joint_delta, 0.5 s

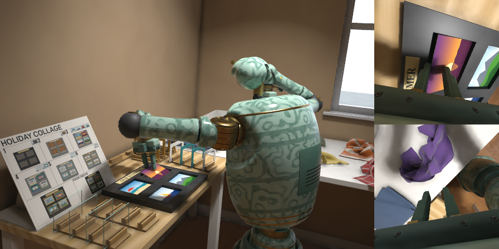R joints 134 89 -79 133 -130 160 -91, 321 -371 236, -1 0 -100, -96 29 1, 26. L joints 111 49 -104 102 -107 102 -52, 492 234 42, -24 -8 -97, -91 -32 25, 26. Torso joints 183. Base. Camera -608 1219 605, 65 -72 -24, -73 -68 6

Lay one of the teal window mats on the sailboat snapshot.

L505498498496484493504500 B500500500
